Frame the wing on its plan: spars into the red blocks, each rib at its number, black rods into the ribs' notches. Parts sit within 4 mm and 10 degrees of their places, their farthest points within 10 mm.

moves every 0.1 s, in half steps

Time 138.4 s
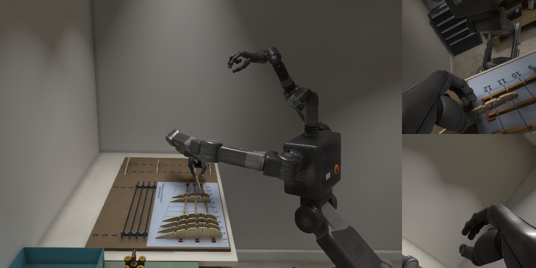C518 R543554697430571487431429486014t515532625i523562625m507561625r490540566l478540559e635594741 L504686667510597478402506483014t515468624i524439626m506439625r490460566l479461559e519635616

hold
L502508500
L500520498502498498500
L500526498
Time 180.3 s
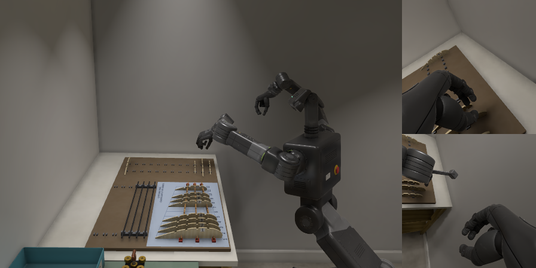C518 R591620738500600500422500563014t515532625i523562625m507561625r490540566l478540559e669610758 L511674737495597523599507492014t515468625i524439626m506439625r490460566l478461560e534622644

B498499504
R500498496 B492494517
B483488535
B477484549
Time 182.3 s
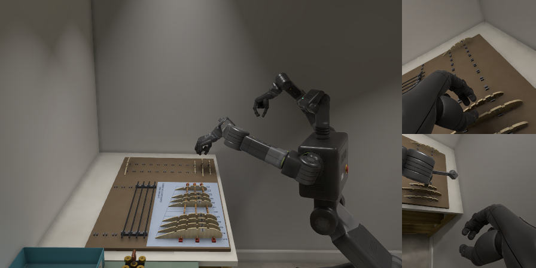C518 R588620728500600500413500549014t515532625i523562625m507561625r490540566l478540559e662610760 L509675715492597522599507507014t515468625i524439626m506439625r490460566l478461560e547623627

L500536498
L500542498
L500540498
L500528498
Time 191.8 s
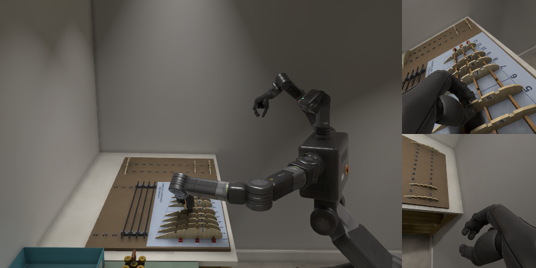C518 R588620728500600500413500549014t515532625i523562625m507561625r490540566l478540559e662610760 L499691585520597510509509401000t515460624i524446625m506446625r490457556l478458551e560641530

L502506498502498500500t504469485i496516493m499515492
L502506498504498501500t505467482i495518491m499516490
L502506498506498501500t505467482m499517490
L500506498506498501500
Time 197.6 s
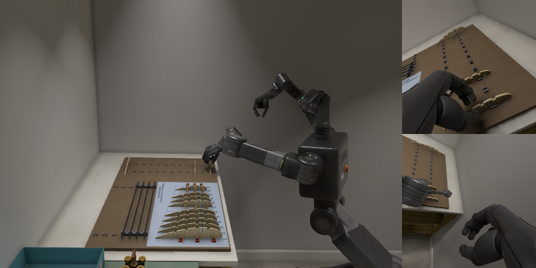C518 R588620728500600500413500549014t515532625i523562625m507561625r490540566l478540559e662610760 L520688716493597524600506506014t515468625i524438625m507439626r490460566l479461560e545632627

L499498494
L499498494
L499498494
hold
hold
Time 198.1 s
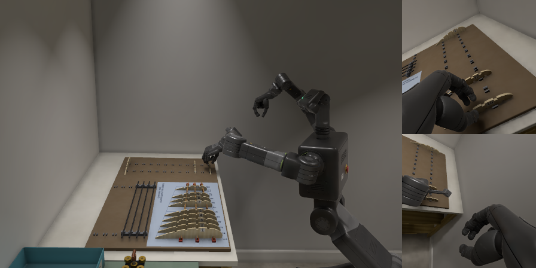C518 R588620728500600500413500549014t515532625i523562625m507561625r490540566l478540559e662610760 L520688716493597524600506506014t515468625i524438625m507439626r490460566l479461560e545632627

hold
L500508500500500502500
L498516500499498504500
L498524500
L498520498
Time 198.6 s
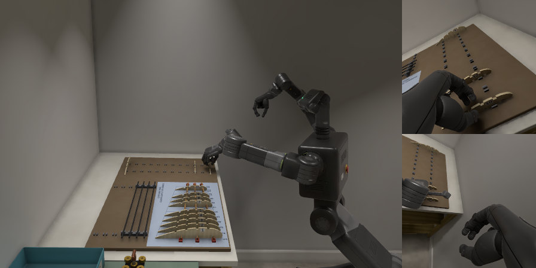C518 R588620728500600500413500549014t515532625i523562625m507561625r490540566l478540559e662610760 L520691716491597523599508507014t515468625i524438625m507439626r490460566l479461560e545633628

L500514498
hold
hold
hold
Lt500494500i500504500m500506500
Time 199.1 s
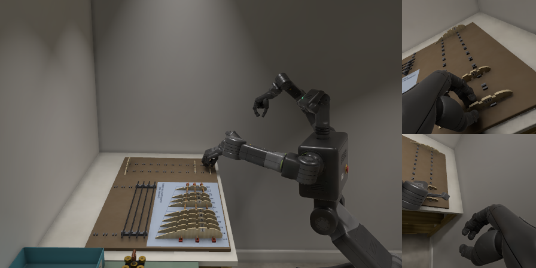C518 R588620728500600500413500549014t515532625i523562625m507561625r490540566l478540559e662610760 L520693716491597523599508507014t515468625i524438625m507439626r490460566l479461560e545635628

hold
Lt500494500i500505500m500506500
Lt500495500i500505500m500506500
Lt500495500i500505500
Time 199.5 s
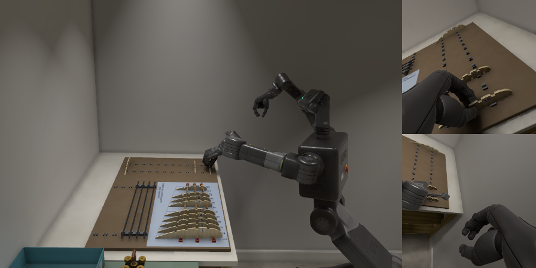C518 R588620728500600500413500549014t515532625i523562625m507561625r490540566l478540559e662610760 L520693716491597523599508507002t515462625i524444625m507445626r490460566l479461560e545635628

Lt500500499i500505500m499501499
Lt500493498i499502499m499504498
Lt501485495i498504498m499507496r500500498l500500498
Lt502478492i498506497m499510495r500500497
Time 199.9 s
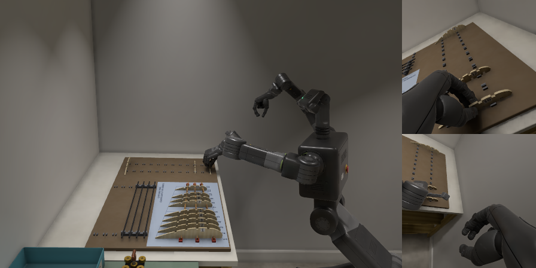C518 R588620728500600500413500549014t515532625i523562625m507561625r490540566l478540559e662610760 L520693716491597523599508507000t515461625i524446625m506446626r490460566l479461559e545635628

Li498508497m499510495l501500497
L503492496m499511495r500500497
L501482496r500500497l501500498
L501472496i498508496l500500498
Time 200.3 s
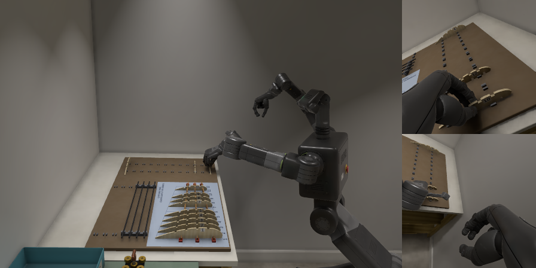C518 R588620728500600500413500549014t515532625i523562625m507561625r490540566l478540559e662610760 L520692716491597523599508507000t515460625i523446625m506447626r491460562l480461556e545634628

L500468498r500500497l500500498e502480498
L502474498
L500484498r500500497l500499498
hold
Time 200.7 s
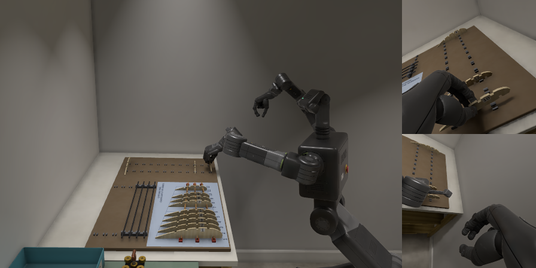C518 R588620728500600500413500549014t515532625i523562625m507561625r490540566l478540559e662610760 L520688716491597523599508507000t515460625i523446625m506447626r491460559l479461554e546631628

hold
Lr499499499l500499498
L501496494500502500500
L495492479500510500500
L488484460500522500500r500499499l500499499
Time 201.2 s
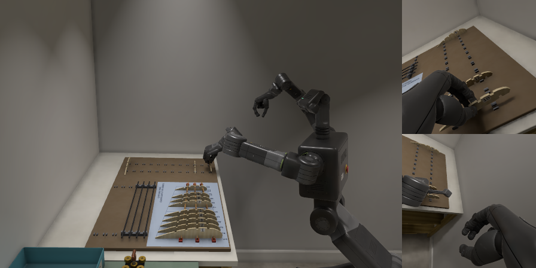C518 R588620728500600500413500549014t515532625i523562625m507561625r490540566l478540559e662610760 L520687715491597523600508505000t515460625i523446625m506447626r490459557l479459551e545631626

L476472430500536500500
L470462404500552502500e457476358
L465456384500562502500t501480492r500498499e465474331
L462456373500570502500
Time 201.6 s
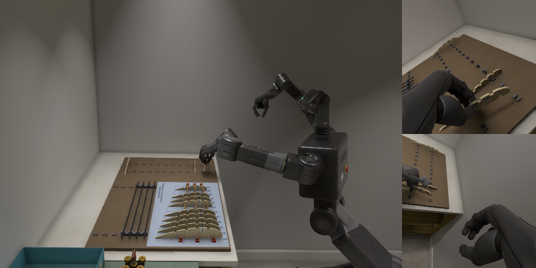C518 R588620728500600500413500549014t515532625i523562625m507561625r490540566l478540559e662610760 L514682699497597524597509475000t515460625i523446625m506447626r490458556l478458550e537627602

L462462373498572500500
L462472375498572500500
L463482383500570500500
L466490390500566502500
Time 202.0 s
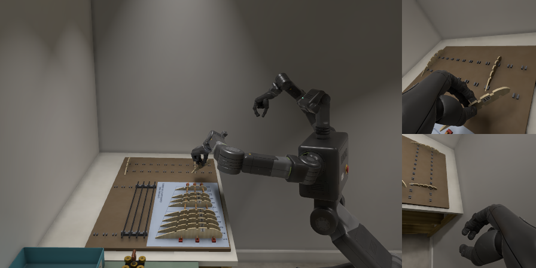C518 R588620728500600500413500549014t515532625i523562625m507561625r490540566l478540559e662610760 L508676676509597522575508435000t515460625i523446625m506447626r490457556l478458550e538629571

L467502394500564502500
L469510396500562502500
L471520397500564502500
L472526391500568502500
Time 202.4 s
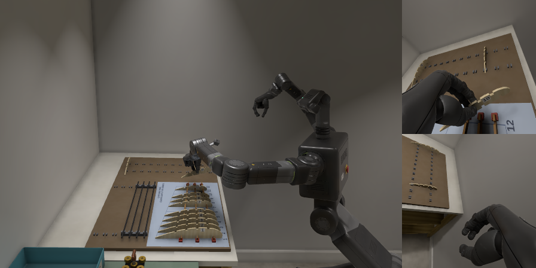C518 R588620728500600500413500549014t515532625i523562625m507561625r490540566l478540559e662610760 L502678656515597517544509411000t515460625i523446625m506447626r490457556l478458550e541637558

L474530393502568502500
L478528404502562502500
L484528429502548502500
L492530458500530502500
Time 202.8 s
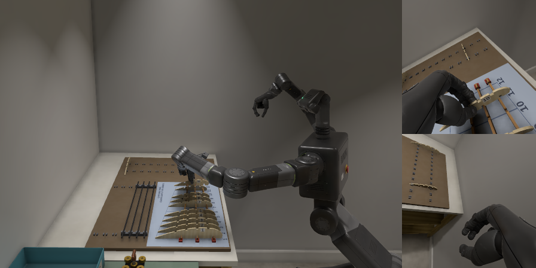C518 R587620728500600500413500549014t515532625i523562625m507561625r490540566l478540559e662610760 L497683639520597512510510401000t515460625i523446625m506447626r490457556l478458550e542643555

L498526484498514500500
hold
hold
hold
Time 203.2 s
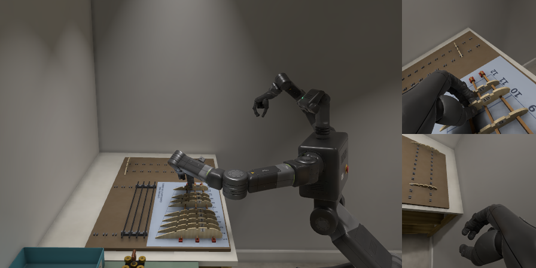C518 R587620728500600500413500549014t515532625i523562625m507561625r490540566l478540559e662610760 L497687635521597510500510400000t515460625i523446625m506447626r490457556l478458550e542645556

hold
L502498500
hold
L504498503
hold
L504498503
hold
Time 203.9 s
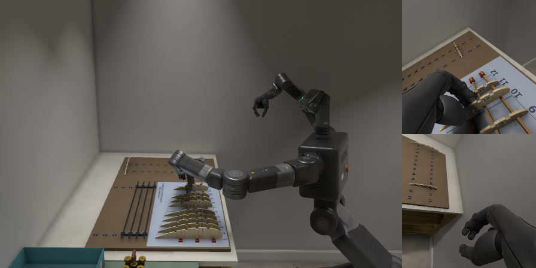C518 R587620728500600500413500549014t515532625i523562625m507561625r490540566l478540559e662610760 L497687636521597510500510400000t515460625i523446625m506447626r490457556l478458550e542645557

Lt500481492i499508497
hold
L504500501
L504504499502500500500
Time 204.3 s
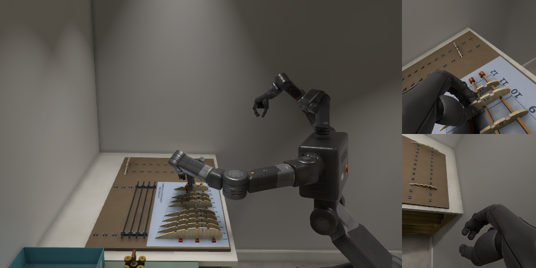C518 R587620728500600500413500549014t515532625i523562625m507561625r490540566l478540559e662610760 L497688636521597510500510400000t515460624i524446625m506447626r490457556l478458550e542645557

L504508499502498498500
L500510498503498496500
L500510500501500496500
L500510500501500496500
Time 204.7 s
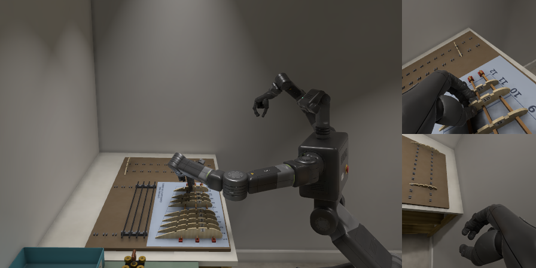C518 R588620728500600500413500549014t515532625i523562625m507561625r490540566l478540559e662610760 L497690636523597511501511401000t515460624i524446625m506447626r490457556l478458550e542646556

L500512500499500496500
L502512500501500496500
L502514500
L504514501500500502500
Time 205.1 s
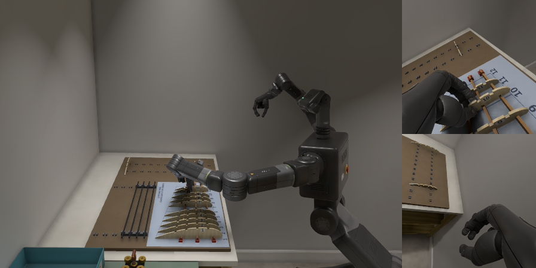C518 R588620728500600500413500549014t515532625i523562625m507561625r490540566l478540559e662610760 L497691636525596512502512401000t515460624i524446625m506447626r490457556l478458550e541647558

L504514501497500504500
L506514499497500506500
L506514499499502506500
L506516499499502506500
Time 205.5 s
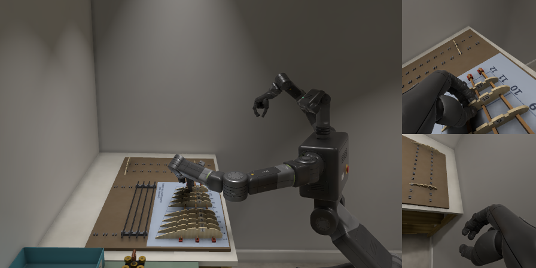C518 R588620728500600500413500549014t515532625i523562625m507561625r490540566l478540559e662610760 L497692636522597511501511401000t515460624i524446625m506447626r490457556l478458550e542647557

L506518501
L506520501498500502500
L502496500500500500500
L502496500
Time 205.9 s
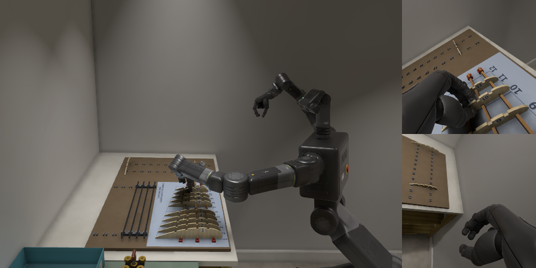C518 R588620728500600500413500549014t515532625i523562625m507561625r490540566l478540559e662610760 L497692636520597511501511401000t514460624i524445625m506447626r490457556l478458550e542648556

hold
hold
hold
hold
L504498501
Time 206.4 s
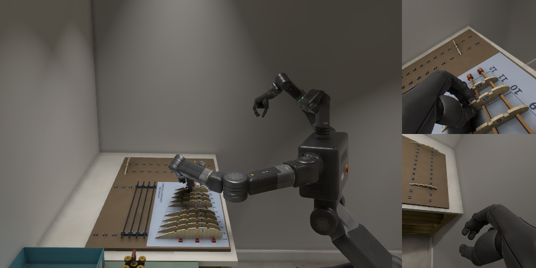C518 R587620728500600500413500549014t515532625i523562625m507561625r490540566l478540559e662610760 L497692636520597511501511401000t514460624i524445625m506447626r490457556l478458550e542648556

L504498499500500502500
L504500499502500502500
L504502499504500503500
L506504499504500503500
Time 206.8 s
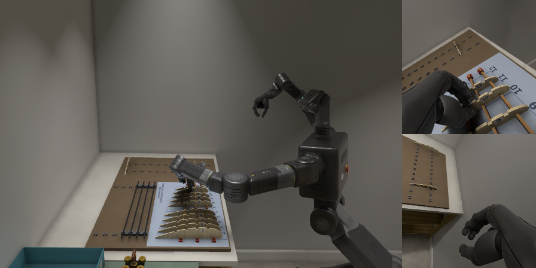C518 R587620728500600500413500549014t515532625i523562625m507561625r490540566l478540559e662610760 L497692636519597513501513401000t514460624i524445625m506447626r490457556l478458550e542648555

L506506499503500505500
L506508499501500506500
L506508499499502506500
L506510501499502506500
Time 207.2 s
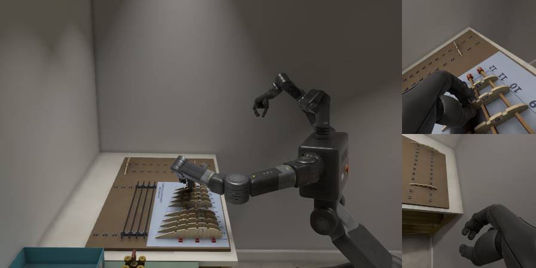C518 R588620728500600500413500549014t515532625i523562625m507561625r490540566l478540559e662610760 L497692636516598514500514401000t514460624i524445625m506447626r490457556l478458550e543648553

L506512501499500506500
L506514499
L506516499498500502500
L504518499t501482493i498509496m500511493
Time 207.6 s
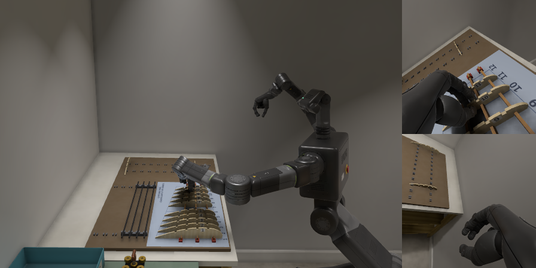C518 R588620728500600500413500549014t515532625i523562625m507561625r490540566l478540559e662610760 L497693636513598514500514401000t514460624i524446625m506447626r490457556l478458550e544648552

L504514501
L504508499
Lm498510495
hold
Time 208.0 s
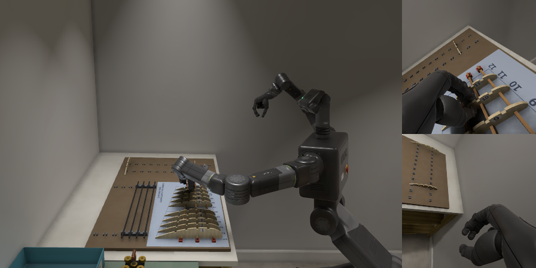C518 R587620728500600500413500549014t515532625i523562625m507561625r490540566l478540559e662610760 L497693636513598513500514401000t514460624i524446625m507447625r490457556l478458550e544648553

hold
L504502501t501490496i499505498m500506497
Lt500499500i500501500m501501500
L504500501t500501500i500499500m501499500
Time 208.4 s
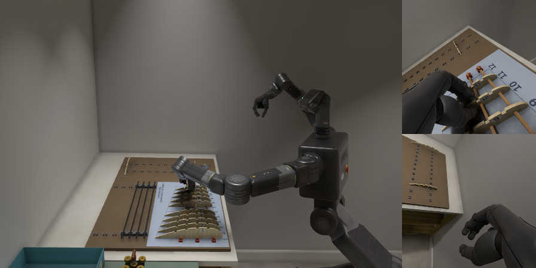C518 R587620728500600500413500549014t515532625i523562625m507561625r490540566l478540559e662610760 L497693636513598513500513401001t514461625i524445625m507446626r490457556l478458550e544648553

Lt500501500i500498500m500498500
L504498499t500501500i500498500m500498500
Lt500502500i500497500m500497500
L502494500t501506499i500493500m500494499r500501502l500501501
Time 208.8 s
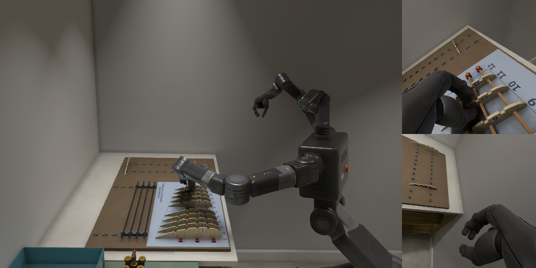C518 R587620728500600500413500549014t515532625i523562625m507561625r490540566l478540559e662610760 L497694636513598513500513401006t514463625i524443625m508443626r490457556l478458550e544648552

L502492500t501505500i500492501m499495500r500502506l501502505
L502484500i499492501r500501504l500502504
L502476502i500498500m499499500r500503504l500501506
L502456514500492500500i500501500r500502504l500501504
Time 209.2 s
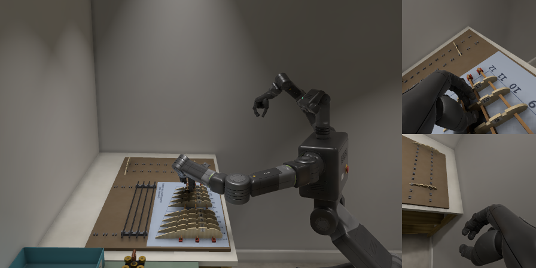C518 R587620728500600500413500549014t515532625i523562625m507561625r490540566l478540559e662610760 L497691636513598513500513401016t515468625i524435625m506439625r490460561l478460556e544648552

L503440531500482498500i500504500l501501504
L505440563503464494500l501500502e492470513
L504454592503448490500r500500502
L504468610504436488500
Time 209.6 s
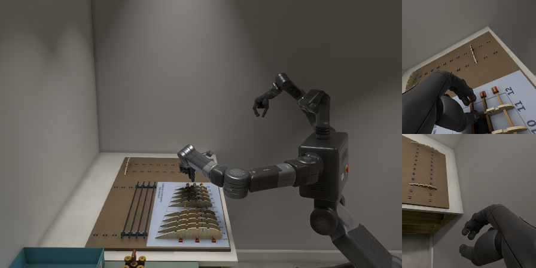C518 R588620728500600500413500549014t515532625i523562625m507561625r490540566l478540559e662610760 L498681649514598517525514404014t515468625i524439625m506439625r490461565l479461559e542643555

L505474616504432486500r500499501
L505478618504430486500r500499501
L507484618506430489500
L507492616506430489500e479460588
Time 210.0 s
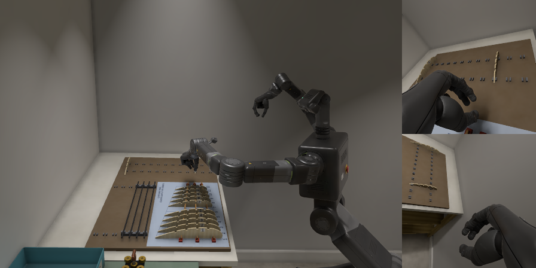C518 R587620728500600500413500549014t515532625i523562625m507561625r490540566l478540559e662610760 L498678668513596525561512422014t515468625i524439625m506439625r490460566l479461559e538637566

L507498616507430491500e483464599
L505506616509428491500e484478617
L505512616511428492500e491492626
L505522614511430492500e499504639
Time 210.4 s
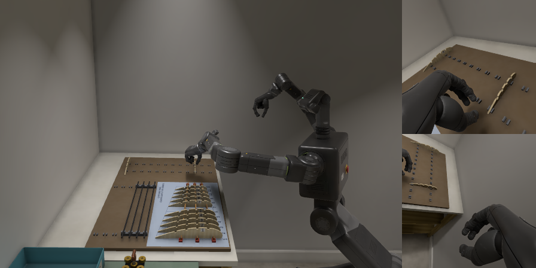C518 R588620728500600500413500549014t515532625i523562625m507561625r490540566l478540559e662610760 L499680693505593535592510462014t515468625i524439625m506439625r490460566l479461559e536632586

L507522614513430494500
L506524606511434496500
L506526594509442495500
L505530563507460495500
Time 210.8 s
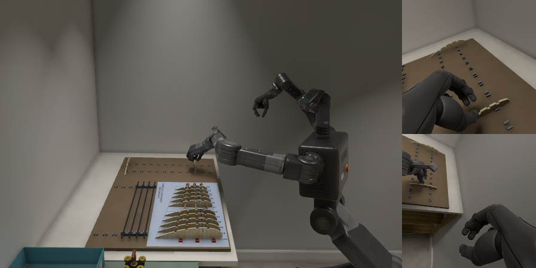C518 R588620728500600500413500549014t515532625i523562625m507561625r490540566l478540559e662610760 L499684713493591541600507501014t515468625i524439625m506439625r490460566l479461559e539635612

L503532533504476499500
L499522508
hold
R501498496
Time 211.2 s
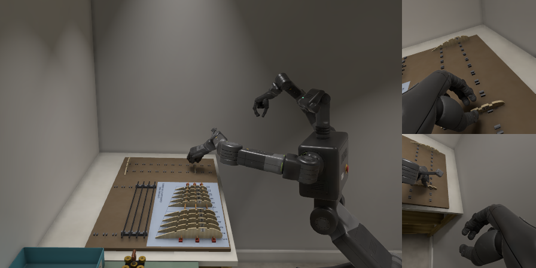C518 R588620728500600500413500549014t515532625i523562625m507561625r490540566l478540559e662610760 L499688716490591541599507508014t515468625i524439625m506439625r490460566l479461559e541638619

hold
hold
hold
hold
L501496494
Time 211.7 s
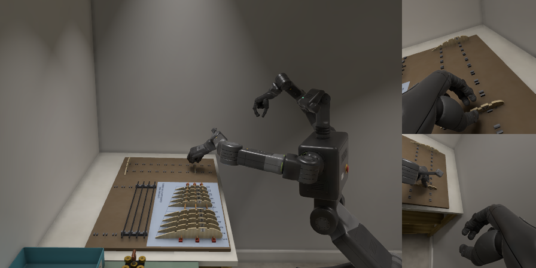C518 R588620728500600500413500549014t515532625i523562625m507561625r490540566l478540559e662610760 L499688716490591541599507508014t515468625i524439625m506439625r490460566l479461559e541638620

hold
hold
hold
L499508496502500498500
L499518496
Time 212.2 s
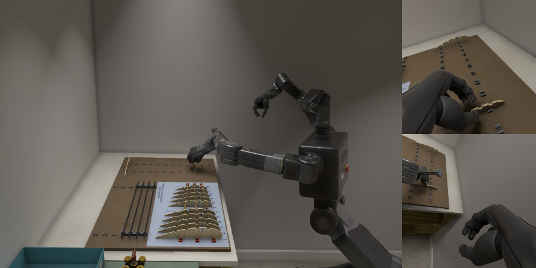C518 R588620728500600500413500549014t515532625i523562625m507561625r490540566l478540559e662610760 L499688716491590542599507508014t515468625i524439625m506439625r490460566l479461559e541639619

L497526495e500510502
L498522498
L500514498
hold
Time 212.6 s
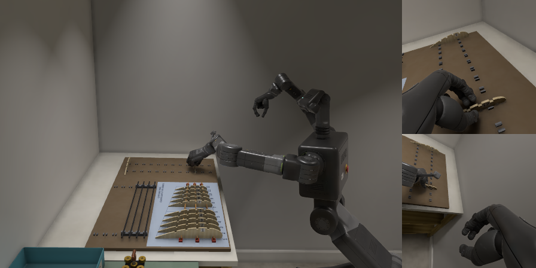C518 R588620728500600500413500549014t515532625i523562625m507561625r490540566l478540559e662610760 L499693715491590542599506508014t515468625i524439625m506439625r490460566l479461559e541640619

hold
hold
Lt500494500i500505500m500505500
hold
Lt500494500i500506500m500505500
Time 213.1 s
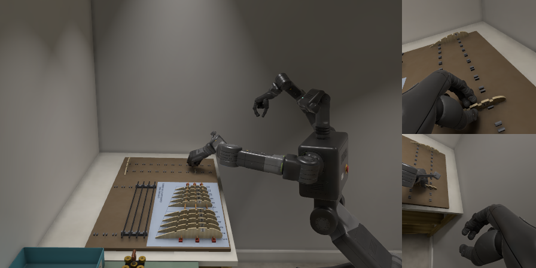C518 R588620728500600500413500549014t515532625i523562625m507561625r490540566l478540559e662610760 L499693715491590542599506508009t515465625i524441626m506441625r490460566l479461559e541640619

Lt500495500i500506500m500505500
Lt500495500i500506500m500505500
Lt500497499i500502499m500501499
Lt501490496i499504498m500502498r500500499l500500499
